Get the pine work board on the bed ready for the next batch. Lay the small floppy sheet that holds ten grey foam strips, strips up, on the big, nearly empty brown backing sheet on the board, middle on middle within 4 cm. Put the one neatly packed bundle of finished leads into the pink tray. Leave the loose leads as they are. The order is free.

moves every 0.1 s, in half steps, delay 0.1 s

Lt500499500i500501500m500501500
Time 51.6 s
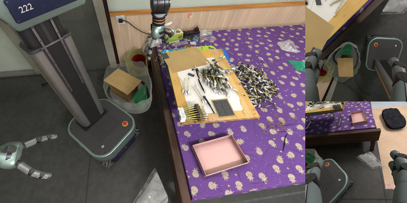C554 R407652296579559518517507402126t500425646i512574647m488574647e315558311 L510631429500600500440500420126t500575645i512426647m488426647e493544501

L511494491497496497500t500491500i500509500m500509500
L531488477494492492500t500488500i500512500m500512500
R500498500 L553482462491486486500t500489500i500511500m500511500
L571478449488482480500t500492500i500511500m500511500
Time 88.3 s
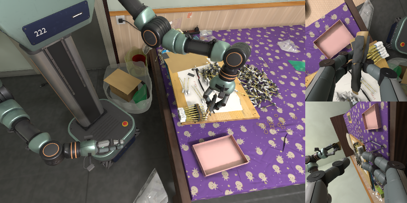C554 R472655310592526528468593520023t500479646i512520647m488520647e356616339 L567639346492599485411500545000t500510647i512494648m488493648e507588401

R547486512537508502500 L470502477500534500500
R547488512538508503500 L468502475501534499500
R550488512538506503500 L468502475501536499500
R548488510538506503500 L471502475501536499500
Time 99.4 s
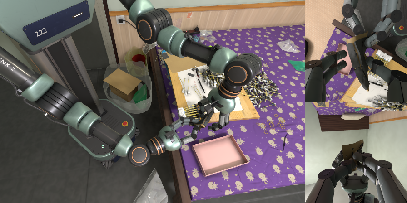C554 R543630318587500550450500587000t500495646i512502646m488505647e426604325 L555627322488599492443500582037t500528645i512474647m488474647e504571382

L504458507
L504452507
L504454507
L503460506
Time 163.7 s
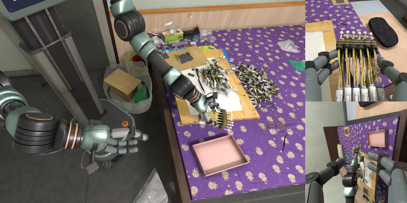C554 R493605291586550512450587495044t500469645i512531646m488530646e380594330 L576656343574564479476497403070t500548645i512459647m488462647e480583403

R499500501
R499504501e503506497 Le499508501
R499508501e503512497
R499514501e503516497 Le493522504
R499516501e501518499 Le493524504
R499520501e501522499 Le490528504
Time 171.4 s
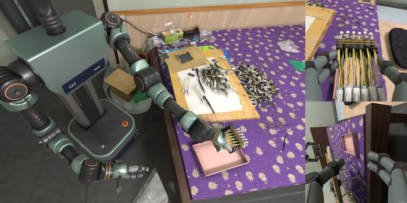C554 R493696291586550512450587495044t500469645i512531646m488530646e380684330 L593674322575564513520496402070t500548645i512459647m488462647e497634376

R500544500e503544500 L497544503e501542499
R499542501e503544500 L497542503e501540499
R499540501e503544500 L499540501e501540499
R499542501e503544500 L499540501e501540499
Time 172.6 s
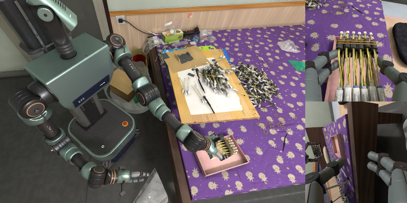C554 R493722291586550512450587495044t500469645i512531646m488530646e380709330 L592700322575564513520496402070t500548645i512459647m488462647e497659376

R499542501e503542500 L499540501e501540499
R499540501e503544500 L499538501e503540500
R499542501e503544500 L499540501e501542499
R500544500e503544500 L499542501e500542500
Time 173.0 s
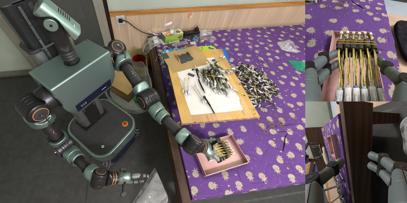C554 R493732291586550512450587495044t500469645i512531646m488530646e380720330 L592710322575564513520496402070t500548645i512459647m488462647e497670376

R500542500e503544500 L499540501e500542500
R499540501e503544500 L499540501e500542500
R499540501e503544500 L497540503e500542500
R499542501e503542500 L497542503e500542500
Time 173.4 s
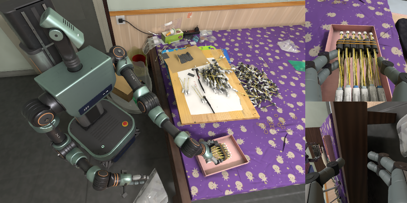C554 R493741291586550512450587495044t500469645i512531646m488530646e380730330 L592719322575564513520496402070t500548645i512459647m488462647e497680375

R500540500e503542500 L499538501e501540499
R500532500e503542497 L499532501e501540499
R500526500e504542496 L499526501e500540500
R499518501e503530497 L499518501e500528500
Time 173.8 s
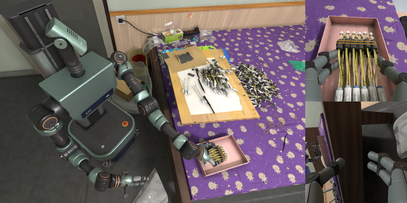C554 R493749291586550512450587495044t500469645i512531646m488530646e380736330 L592726322575564513520496402070t500548645i512459647m488462647e497686375

R499512501e503516500 L500510503e503512500
hold
hold
hold
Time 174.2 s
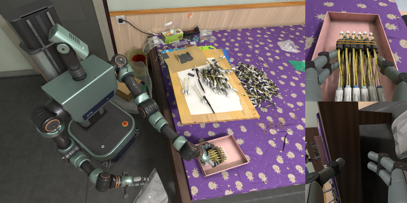C554 R493751291586550512450587495044t500469645i512531646m488530646e380740329 L592729322575564513520496402070t500548645i512459647m488462647e497690375

L499502501
L499506501
L499508501
L497508503
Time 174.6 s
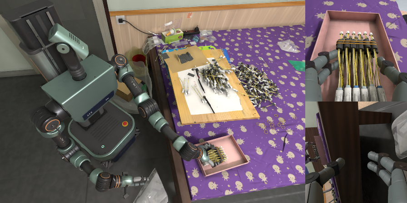C554 R493752291586550512450587495044t500469645i512531646m488530646e380740329 L592731322575564513520496402070t500548645i512459647m488462647e497690375

L497510503
L499510501
R500498500 L499510501
L499510501
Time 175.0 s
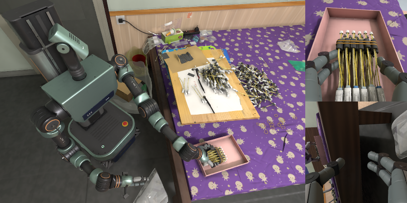C554 R493752291586550512450587495044t500469645i512531646m488530646e380740329 L592733322576564513520496402070t500548645i512460647m488462647e498690375

L499512501
L499496501
hold
hold
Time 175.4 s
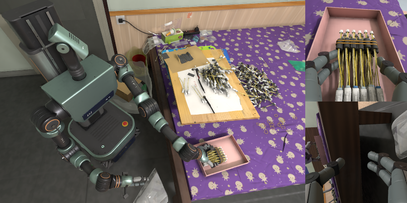C554 R493752291586550512450587495044t500469645i512531646m488530646e380740329 L592733322576564513520496402070t500548645i512460647m488462647e498690375

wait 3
Lt500493500i500505499m500506499
Lt500501500i500501500m500501500
Lt500501500i500499500m500499500
Lt500502500i500497500m500497500
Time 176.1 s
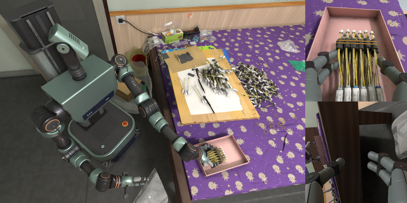C554 R493752291586550512450587495044t500469645i512531646m488530646e380740329 L592733322575564513520496402073t500550645i512459646m488461647e498690375

Lt500503500i500496500m500496500
Lt500507500i500489500m500488500
Lt500510500i500486500m500484500
Lt500505500
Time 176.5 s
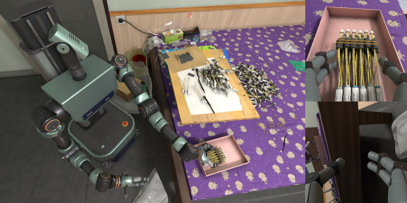C554 R493752291586550512450587495044t500469645i512531646m488530646e380740329 L592733322575564513520496402090t500557645i512449647m488450647e498690375

hold
hold
hold
hold
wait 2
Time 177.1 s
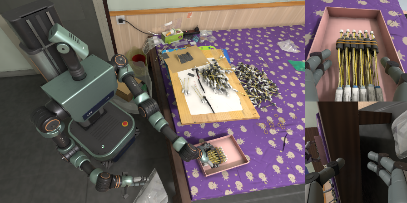C554 R493752291586550512450587495044t500469645i512531646m488530646e380740329 L592733322575564513520496402097t500558645i512443646m488443647e498690375

R499496501 L497494503
R499486501e500490500 L497486503e500490500
R499474501e500476500 L499476501e500474500
R500462500e503462500 L499462501e503460500
R500454500e501458499 L500454503e500456500
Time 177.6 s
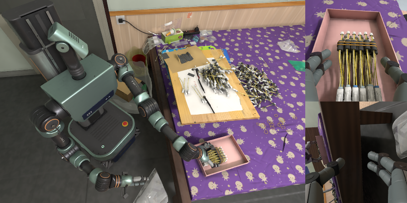C554 R493749291586550512450587495044t500469645i512531646m488530646e380738329 L592730322575564513520496402097t500558645i512443646m488443647e498688375

R500444500e503456497 L500444503e500456500
R499448501e503458497 L499446501e500456500
R499456501e503458500 L497454503e500458500
R499458501e501456501 L499456501e500456500
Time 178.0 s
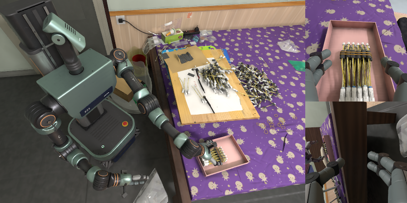C554 R493739291586550512451587494044t500469645i512531646m488530646e380729329 L593720322576564513520496402097t500558645i512443646m488443647e498679375

R500456500e503456500 L499456501e500454500
R501454501e503458500 L499454501e501454499
R500458500e503458500 L499456501e500456500
R499456501e501458499 L499456501e500456500
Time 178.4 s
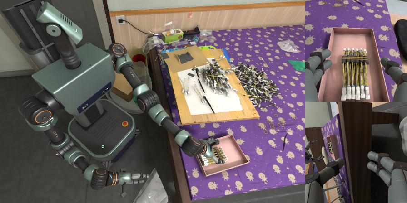C554 R493729291586550512450587495044t500469645i512531646m488530646e380718329 L592710322576564513520496402097t500558645i512443646m488443647e497668375

R499458501e500458500 L497458503e501456501
R499456501e501456501 L499456504e501454501
R499456501e503456500 L499456504e503454500
R500452500e501456499 L500452503e503452500
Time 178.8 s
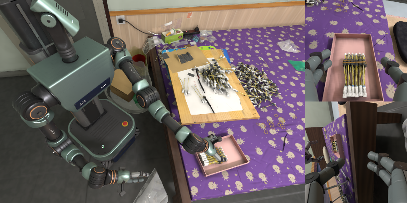C554 R493720291586550512450587495044t500469645i512531646m488530646e380709329 L592702322575564513520496402097t500558645i512443646m488443647e497660376

R500454500e503456500 L499454501e501454499
R500458500e503458500 L499456501e501454499
R499458501e501456501 L499456501e501454499
R499462501e501458501 L497460503e501454499
